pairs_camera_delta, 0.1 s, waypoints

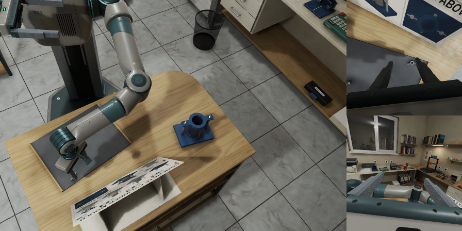R -380 -320 959, 98 1 19, 8 89 -46, 128. L -385 217 1198, -7 51 86, -39 78 -50, 70. Base. Camera 2052, 10 -51 -85

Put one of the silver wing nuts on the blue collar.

R: position x=+0 y=+0 z=+0 rotation rx=-0.1 ry=+0.0 rz=+0.0 | L: position x=-34 y=+19 z=+2 rotation rx=-0.1 ry=-1.3 rz=+0.8 | base forward=+0 left=+0 turn_left=+0.0
